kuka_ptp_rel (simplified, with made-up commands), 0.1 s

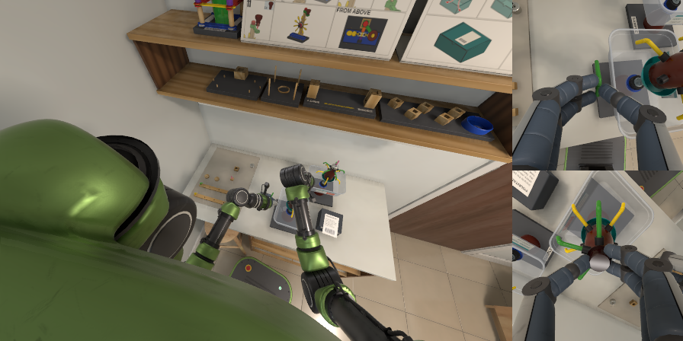R joints -40 13 101 -39 -100 -116, 482 26 295, 0 0 -100, -80 59 0, 14, tips 0 -15 144, 12 16 146, -12 16 146. L joints 3 -24 119 51 -69 67, 438 143 230, 59 -8 -81, 0 -99 10, 0, tips 0 10 145, 12 -8 146, -12 -8 146. Torso joints 786. Base. Camera 94 35 1019, 48 26 -83, 48 -88 0

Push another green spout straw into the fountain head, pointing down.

R: GRIP(0.0)
L: PTP_REL {A1 -0.38, A2 -1.74, A3 0.11, A4 3.52, A5 -0.18, A6 -7.62}
L: GRIP(0.0)
